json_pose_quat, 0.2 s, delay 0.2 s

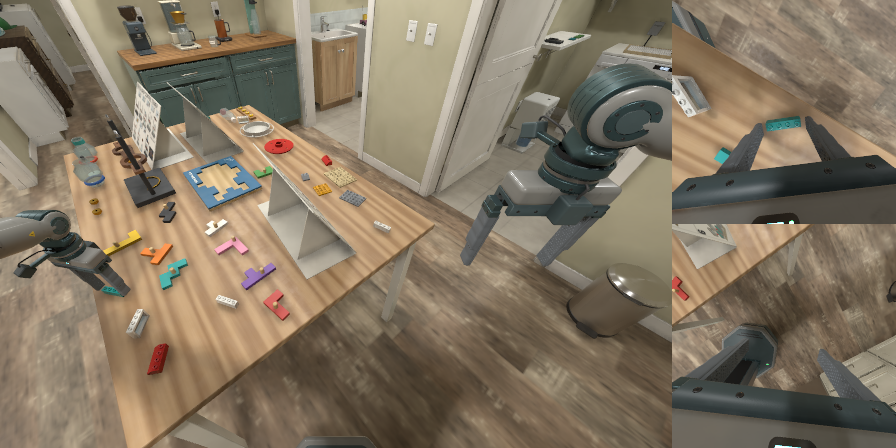R 428 -300 340, 0 0 -100, 0 -100 0, 128. L 555 662 27, 0 0 -100, 19 98 0, 78. Base. Head 0 45. Camera 137 1 711, 71 0 -71, 0 -100 0
{"right": {"position": [0.428, -0.300, 0.340], "rotation": [0.002, -1.000, 0.000, -0.001], "gripper": 0.128}, "left": {"position": [0.555, 0.662, 0.027], "rotation": [0.002, -0.096, -0.995, 0.001], "gripper": 0.078}, "base": [0.000, 0.000, 0.000], "head": [0.001, 0.781]}

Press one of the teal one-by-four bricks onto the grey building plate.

{"right": {"position": [0.427, -0.300, 0.340]}, "left": {"position": [0.555, 0.661, 0.018], "rotation": [-0.002, -0.097, -0.995, 0.001], "gripper": 0.038}}
